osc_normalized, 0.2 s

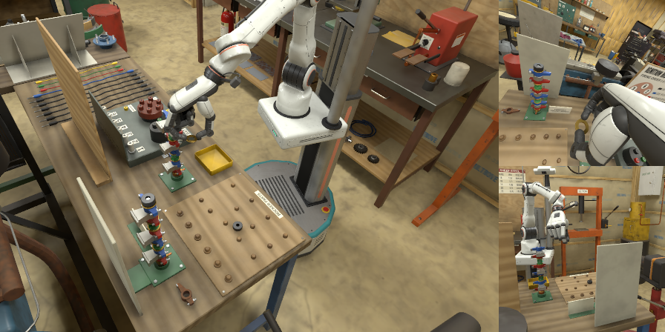R 601 337 308, 3 23 -97, 99 -14 0, 14, tips 24 41 155, 25 88 157, 9 64 90, -14 61 80, -31 59 73. Base. Camera 755 1105 983, -30 -64 -71, -93 35 8

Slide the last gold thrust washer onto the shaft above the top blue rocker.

[0.079, -0.292, 0.068, 0.000, 0.000, 0.000, 1.00, 0.000, 0.000, 0.000, 0.000, 0.000, 0.000, 0.000, 0.000, 0.000, 0.000, 0.000, 0.000, 0.000, 0.000, 0.000, 0.000, 0.000, 0.000]
